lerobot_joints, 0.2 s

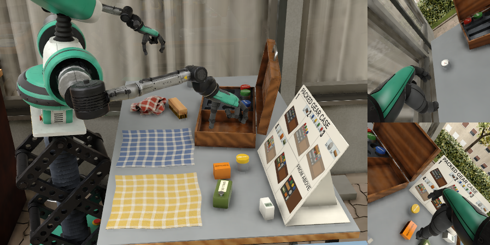R joints 27 99 -17 107 86 -53 21, 500 -450 1013, 4 0 -100, 100 -5 4, 93, tips 15 -7 124, 24 100 126, 6 102 125, -10 40 66, -21 39 60. L joints 14 117 -14 117 91 -36 32, 486 392 1001, 5 0 -100, -100 -1 -5, 62, tips 15 -8 124, 24 -85 125, 6 -85 126, -10 -41 66, -22 -39 59. Torso joints 234. Base. Camera -50 -1663 1702, 28 84 -46, 94 -33 -3
{"right_j1.pos": 27.4, "right_j2.pos": 99.4, "right_j3.pos": -16.9, "right_j4.pos": 106.9, "right_j5.pos": 86.2, "right_j6.pos": -52.9, "right_j7.pos": 21.1, "right_grip.pos": 96, "right_thumb_x.pos": 15.1, "right_thumb_y.pos": -6.8, "right_thumb_z.pos": 124.2, "right_index_x.pos": 23.7, "right_index_y.pos": 99.7, "right_index_z.pos": 125.7, "right_middle_x.pos": 6.0, "right_middle_y.pos": 101.8, "right_middle_z.pos": 125.2, "right_ring_x.pos": -9.6, "right_ring_y.pos": 40.2, "right_ring_z.pos": 65.9, "right_little_x.pos": -21.0, "right_little_y.pos": 38.8, "right_little_z.pos": 59.9, "left_j1.pos": 13.8, "left_j2.pos": 116.9, "left_j3.pos": -13.6, "left_j4.pos": 117.1, "left_j5.pos": 91.0, "left_j6.pos": -36.2, "left_j7.pos": 32.2, "left_grip.pos": 64, "left_thumb_x.pos": 14.6, "left_thumb_y.pos": -8.5, "left_thumb_z.pos": 124.4, "left_index_x.pos": 23.7, "left_index_y.pos": -84.8, "left_index_z.pos": 125.3, "left_middle_x.pos": 6.3, "left_middle_y.pos": -85.3, "left_middle_z.pos": 125.5, "left_ring_x.pos": -9.7, "left_ring_y.pos": -40.8, "left_ring_z.pos": 66.3, "left_little_x.pos": -21.7, "left_little_y.pos": -38.9, "left_little_z.pos": 59.3, "t1.pos": 233.9, "forward.pos": 0.0, "left.pos": 0.0, "turn_left.pos": 0.0}

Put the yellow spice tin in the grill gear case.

{"right_j1.pos": 23.2, "right_j2.pos": 87.8, "right_j3.pos": -9.3, "right_j4.pos": 106.8, "right_j5.pos": 68.8, "right_j6.pos": -61.0, "right_j7.pos": 32.5, "right_grip.pos": 87, "right_thumb_x.pos": 15.1, "right_thumb_y.pos": -1.0, "right_thumb_z.pos": 124.6, "right_index_x.pos": 23.8, "right_index_y.pos": 95.5, "right_index_z.pos": 125.6, "right_middle_x.pos": 6.0, "right_middle_y.pos": 96.9, "right_middle_z.pos": 125.2, "right_ring_x.pos": -9.6, "right_ring_y.pos": 40.2, "right_ring_z.pos": 65.7, "right_little_x.pos": -20.8, "right_little_y.pos": 38.8, "right_little_z.pos": 59.8, "left_j1.pos": 13.7, "left_j2.pos": 116.9, "left_j3.pos": -13.5, "left_j4.pos": 117.1, "left_j5.pos": 91.0, "left_j6.pos": -36.2, "left_j7.pos": 32.3, "left_grip.pos": 65, "left_thumb_x.pos": 14.7, "left_thumb_y.pos": -8.8, "left_thumb_z.pos": 124.4, "left_index_x.pos": 23.7, "left_index_y.pos": -85.0, "left_index_z.pos": 125.2, "left_middle_x.pos": 6.3, "left_middle_y.pos": -85.5, "left_middle_z.pos": 125.6, "left_ring_x.pos": -9.8, "left_ring_y.pos": -40.8, "left_ring_z.pos": 66.4, "left_little_x.pos": -21.5, "left_little_y.pos": -38.9, "left_little_z.pos": 59.4, "t1.pos": 233.8, "forward.pos": -0.1, "left.pos": 0.2, "turn_left.pos": 0.0}
